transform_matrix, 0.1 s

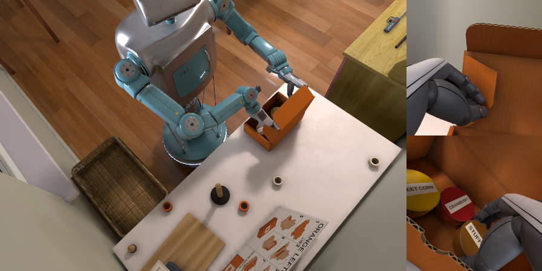R 494 73 817, 0 -2 -100, 100 -3 0, 57, tips 15 12 124, 21 84 125, 4 84 125. L 560 194 947, 52 -67 -54, -85 -38 -36, 4, tips 15 -37 124, 21 -56 125, 4 -57 125. Base. Camera 796 -459 2021, -37 24 -90, 72 69 -11
right matrix: 0.028 1.000 -0.002 0.494 0.999 -0.028 -0.022 0.073 -0.023 -0.001 -1.000 0.817; gripper: 0.057; thumb: 0.015 0.012 0.124; index: 0.021 0.084 0.125; middle: 0.004 0.084 0.125
left matrix: -0.034 -0.854 0.519 0.560 -0.642 -0.379 -0.666 0.194 0.766 -0.356 -0.536 0.947; gripper: 0.004; thumb: 0.015 -0.037 0.124; index: 0.021 -0.056 0.125; middle: 0.004 -0.057 0.125
base: 0.000 0.000 0.000

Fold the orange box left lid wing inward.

right matrix: 0.028 0.999 -0.026 0.490 0.999 -0.029 -0.033 0.071 -0.033 -0.025 -0.999 0.806; gripper: 0.056; index: 0.021 0.083 0.125; middle: 0.004 0.082 0.125
left matrix: -0.035 -0.898 0.439 0.529 -0.655 -0.312 -0.689 0.206 0.755 -0.311 -0.577 0.945; gripper: 0.012; thumb: 0.015 -0.032 0.124; index: 0.021 -0.064 0.125; middle: 0.004 -0.062 0.125
